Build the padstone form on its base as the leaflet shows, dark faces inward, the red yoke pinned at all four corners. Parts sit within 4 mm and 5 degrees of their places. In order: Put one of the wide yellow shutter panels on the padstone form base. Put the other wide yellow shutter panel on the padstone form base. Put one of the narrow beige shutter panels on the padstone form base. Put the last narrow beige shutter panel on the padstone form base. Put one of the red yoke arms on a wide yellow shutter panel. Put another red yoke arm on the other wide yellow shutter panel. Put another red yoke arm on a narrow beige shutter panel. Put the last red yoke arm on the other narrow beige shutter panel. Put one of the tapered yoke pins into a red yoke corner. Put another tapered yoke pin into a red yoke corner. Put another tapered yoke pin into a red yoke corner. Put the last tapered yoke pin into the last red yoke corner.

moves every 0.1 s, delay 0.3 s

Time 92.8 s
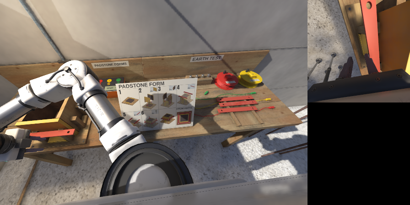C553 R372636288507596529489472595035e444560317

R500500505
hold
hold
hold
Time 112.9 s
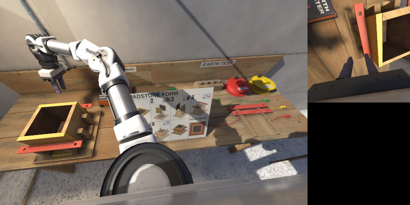C553 R377614351491596472511473404035e465555328

B494462500
B494463500
B494466500
B495471500
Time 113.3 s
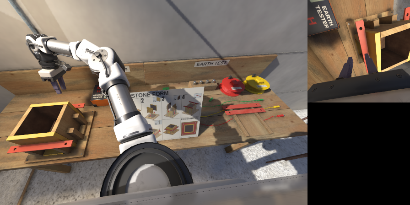C553 R377613351491596472511473404035e464555328

B496478500
B498487500
hold
hold
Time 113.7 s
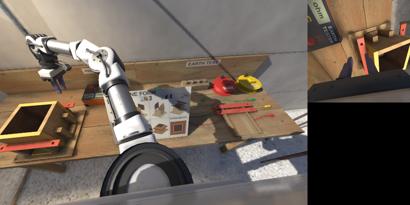C553 R377613351490596472511473404035e464555328

hold
hold
hold
hold
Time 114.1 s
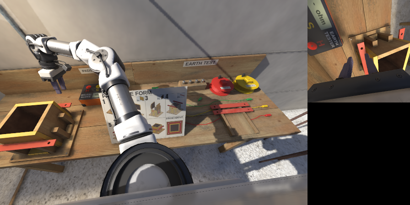C553 R377613351490596472511473404035e464555328

hold
R500493500500500500503
R501484499
R505472498
R511465497500499500500
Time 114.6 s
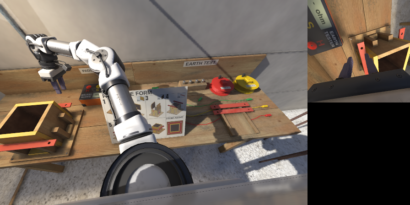C553 R377613351491596472511473404035e464555328

R524460495502493502500
R537461492504487504500
R551470490505481505500e559475507
R560481488506477505500e567488509
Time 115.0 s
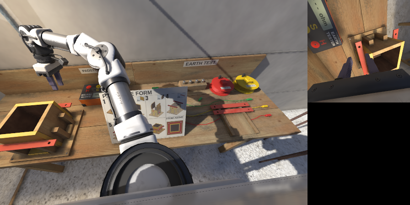C553 R379603351491596472511473404038e466550328

R566491488506475504500e572504510
R567495487506476504500e571510506
R567498487506476504500e571507498
R568498487506476504500e568504491
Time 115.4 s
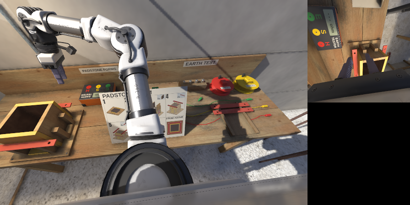C553 R398591347491597477536482408038e489541330

R568498487506476503500e566504486
R568498487506476502500e564509483
R567498487506476502500
R568498487506476502500e562508471
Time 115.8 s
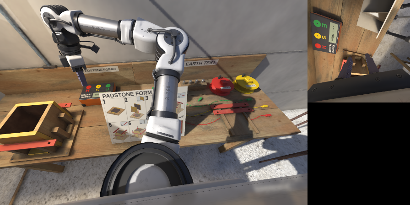C553 R426589342491598483565493425038e518543330

R568499487505476502500e560509466
R568499488505476501500e557516464
R568500489505476501500e554517459
R568501491506476501500e552510449
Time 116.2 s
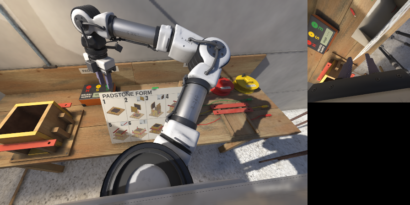C553 R453588336492599489587502450038e544546321

R568502492506475500500e549502440
R569503493506475500500e542500435
R568504495506476499500e536501433
R568505497506476499500e529505434
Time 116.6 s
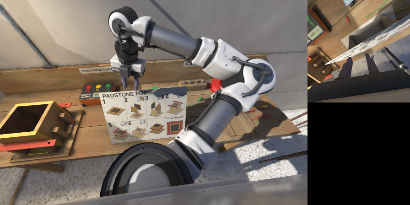C553 R481588332493600495598507482038e567552303

R568507498505475499500e522505436
R568508499505475498500e517507439
R568509502506475498500e511506444
R567510503506475498500e508512451
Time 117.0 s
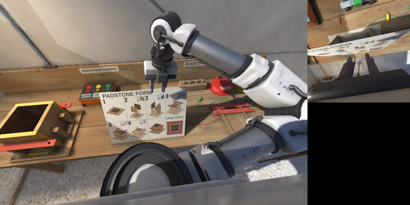C553 R509589330494600501598506518038e582553276

R567512505506476497500
R567513506506476497500e505526470
R566515508506476496500e502515472
R566516509506476496500e501512477
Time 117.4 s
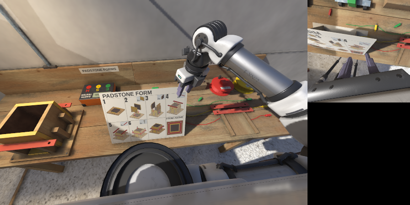C553 R537593330494600507586502551038e588557252

R566516510506476495500e501516486
R566517511506476495500
R565517512505476495500
R565517512505476494500
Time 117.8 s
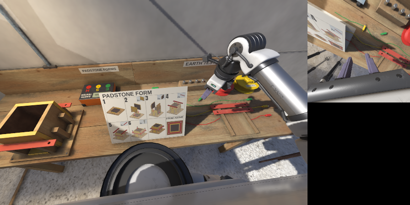C553 R564599333495599513564493577038e589565241

R565518512506476494500
R564520512506476494500
R560527511506475493500
R555536511506475492500
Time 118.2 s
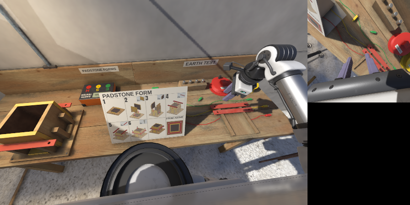C553 R591606337495598518534484593038e590572239

R544545509505482494500
R532549507502491496500
R519547505501497498500
R510540504
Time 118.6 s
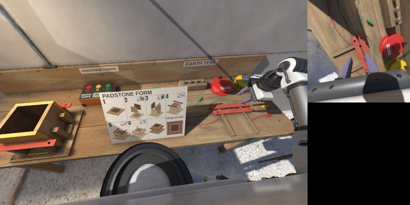C553 R617617341496597525499475597038e590579243

R503529502
R500519502
R499510501
hold
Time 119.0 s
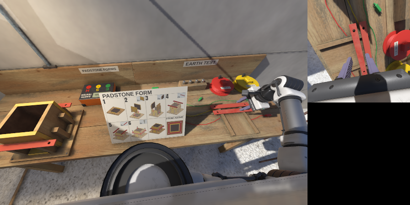C553 R626636343496596526490473596038e589588246

hold
hold
R504505503
R508512506
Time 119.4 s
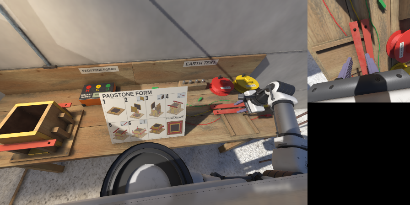C553 R626641343497596527490473596038e589591246

R511521510
R511527511500500499500
R511530511
R509530510
R506524508
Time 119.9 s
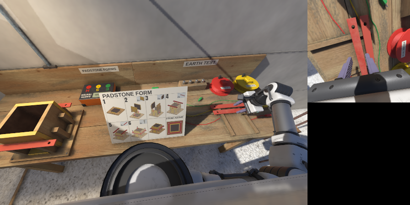C553 R629645345497596527490473596038e589592249

R504517505
R503507502
R501502501
R500500500
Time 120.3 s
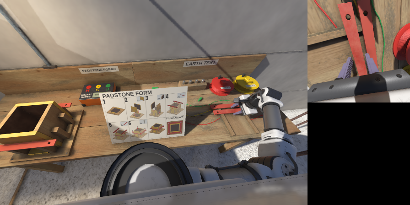C553 R633658350497596527489473596038e587597257

hold
R500500500500500500462
R500500500
hold
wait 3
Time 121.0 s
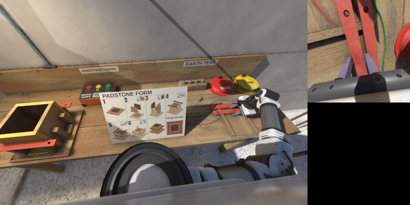C553 R633659350498596527489473596038e587597257

R500498500
R500490500
R499478500
R496459500
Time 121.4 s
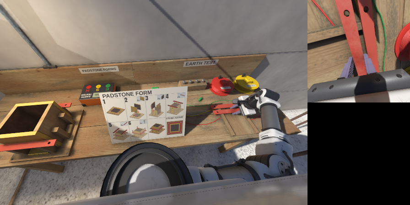C553 R633659350498596527489473596030e587597257

R490444499501499500500
R478435498501497500500
R465434496500494500500
R451440494500490501500e503480483
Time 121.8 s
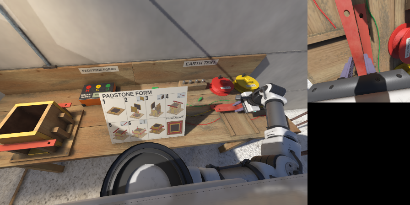C553 R632648350498596527489473596030e588593256

R440448493500487501500
R433458492500486501500
R429463491500486500500
R427466490500486501500
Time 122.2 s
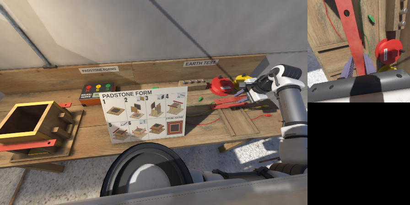C553 R613620348494596527477473593030e590582247

R427466490500486501500
R428466491500486501500
R427465491500486501500
R427465491500486501500
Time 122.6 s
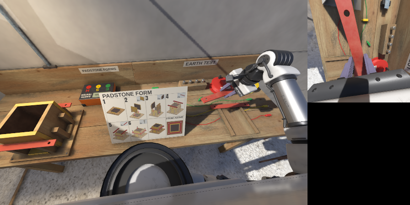C553 R588608344490596525462473588030e590578243

R427466491500486501500
R426468490500486501500
R425470490500486500500
R424473490500486500500
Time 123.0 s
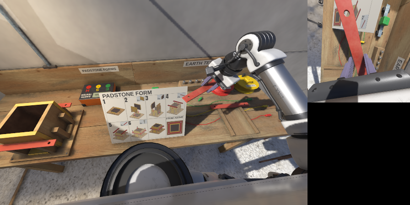C553 R558594340485596523446473579030e590571244

R423477490500486501500
R421482489500485501500
R421485489500485501500e485474546
R420489490500486501500e480472549
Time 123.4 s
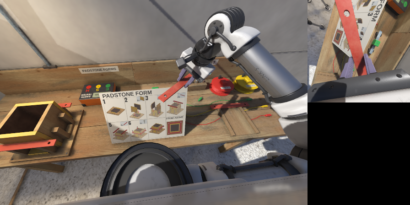C553 R528582336482596520431473567030e589562255

R420494489500486501500e474473552
R420499489500485501500e468475555
R420502489500485501500
R420506489500486501500e455491565
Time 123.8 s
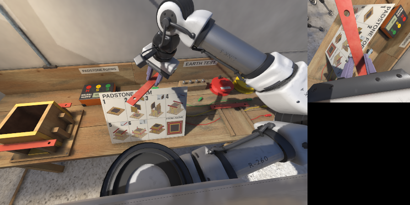C553 R496578331478596515419473552030e583551274

R420510489500486501500e449498566
R421514490500486502500e441505564
R422516490500487501500e434507559
R422518489500487501500
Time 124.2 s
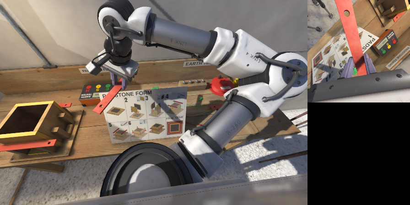C553 R464580327476596510410474535030e567542297

R422518489500486501500
R422517489500486501500
R422517489500487501500
R423521490500488501500
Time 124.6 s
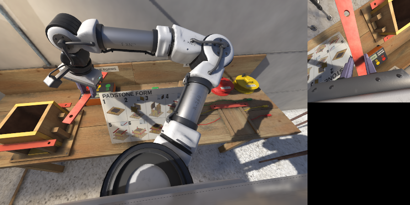C553 R433587322474596505405474517030e541544321

R426526490500488501500
R435538492500489502500
R448549494501490502500
R468556497
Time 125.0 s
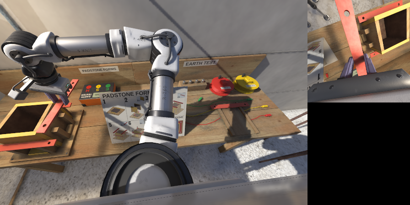C553 R402596318474597500403474500030e510545332

R485554499
R494542500
R495527500
R496512500500500500500
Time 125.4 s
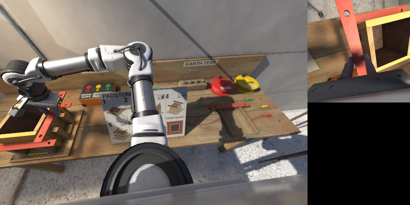C553 R384616315473596498404473489030e490554335

hold
hold
hold
R498504499
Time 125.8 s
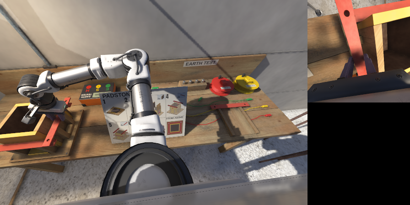C553 R382626315473596498405473489030e487561336

R496509499
R495513499499499499500
R496512500
R497509500500500500500
R499506500
